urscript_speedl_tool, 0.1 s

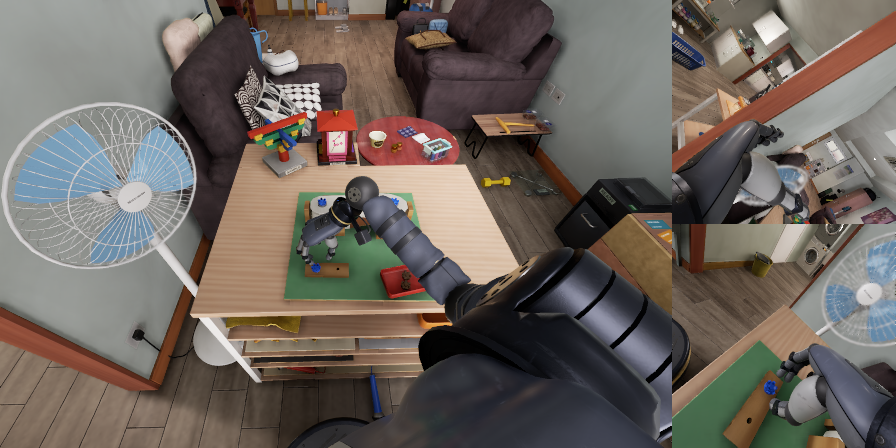R -43 611 421, 1 100 -1, -99 1 -16, 32, tips 15 23 125, 23 70 126, 6 70 125, -10 41 66, -21 39 60. L -581 175 -5, 36 -13 93, 93 -3 -36, 96, tips 15 12 123, 21 -106 124, 4 -106 125, -13 -107 122, -28 -104 102. Base. Head -37 49. Camera 1467, 0 75 66, 100 0 0

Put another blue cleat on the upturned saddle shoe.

speedl(in_tool([-0.009, 0.026, -0.001, 0.00, 0.00, 0.00]), a=5) # right
rq_move(170) # right
set_thumb([0.000, 0.000, 0.000]) # right
set_index([0.000, 0.000, 0.000]) # right
set_middle([0.000, 0.000, 0.000]) # right
set_ring([0.000, 0.000, 0.000]) # right
set_little([0.000, 0.000, 0.000]) # right
speedl(in_tool([0.000, 0.000, 0.000, 0.00, 0.00, 0.00]), a=5) # left
rq_move(0) # left
set_thumb([0.000, 0.000, 0.000]) # left
set_index([0.000, 0.000, 0.000]) # left
set_middle([0.000, 0.000, 0.000]) # left
set_ring([0.000, 0.000, 0.000]) # left
set_little([0.000, 0.000, 0.000]) # left
set_base([0.000, 0.000, 0.00])
set_head([0.00, 0.00])
